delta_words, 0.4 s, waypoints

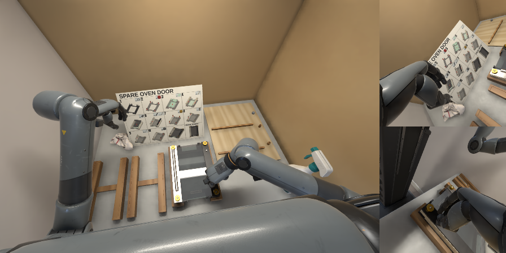R 108 646 160, 0 100 0, -92 0 -40, 9, tips 16 33 124, 24 58 125, 6 60 125, -14 43 57. L -281 460 343, 0 100 0, -30 0 -95, 25, tips 17 -26 123, 25 -68 124, 6 -68 124, -13 -41 67. Base. Camera 708, 0 82 57, 100 0 0

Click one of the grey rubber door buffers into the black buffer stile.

R down 9 away 1 close 9t501508498i500496499m500497499r500500500 L right 0 tipaway 0 open 1t499500500i500500500m500499500r500500500 B500500500
